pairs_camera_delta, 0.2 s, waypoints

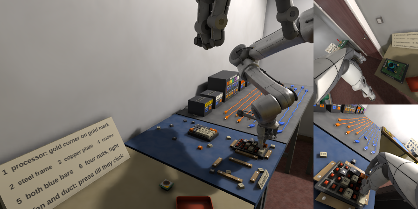R 448 167 935, 5 93 37, 67 -30 68, 9, tips 17 32 122, 18 69 124, 7 48 74, -11 45 65. L 115 -91 278, 4 93 36, 95 -15 28, 104, tips 9 10 133, 25 -112 135, 6 -113 135, -11 -113 131. Base. Camera 542, -4 -93 -36

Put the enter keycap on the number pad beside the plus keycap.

R: position x=-1 y=-7 z=-4 rotation rx=-0.5 ry=+0.0 rz=+0.0 grip=+1 thumb thumb_x=+0 thumb_y=-1 thumb_z=+0 index index_x=+0 index_y=+1 index_z=+0 middle middle_x=+0 middle_y=+0 middle_z=+1 ring ring_x=+0 ring_y=+0 ring_z=+1 | L: position x=+0 y=+0 z=+0 rotation rx=+0.0 ry=+0.0 rz=+0.1 | base forward=+0 left=+0 turn_left=+0.0
